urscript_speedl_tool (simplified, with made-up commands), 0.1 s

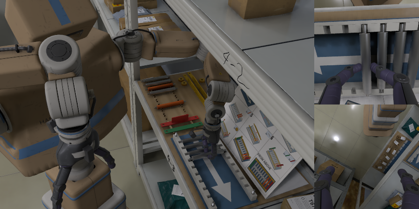R -152 593 450, 0 100 0, 67 0 74, 126, tips 0 -74 146, 0 74 147. L 202 991 897, 0 100 0, -31 0 95, 13, tips 0 14 145, 0 -16 146. Base. Camera 1046, 0 64 77, 100 0 0

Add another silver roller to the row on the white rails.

right: speedl(in_tool([0.000, 0.000, 0.000, 0.00, 0.00, 0.00]), a=5)
right: rq_move(0)
right: set_thumb([0.000, 0.000, 0.000])
right: set_index([0.000, 0.000, 0.000])
left: speedl(in_tool([-0.002, 0.000, 0.018, 0.00, 0.00, 0.00]), a=5)
left: rq_move(255)
left: set_thumb([0.000, 0.000, 0.000])
left: set_index([0.000, -0.009, 0.000])
set_base([0.000, 0.000, 0.00])
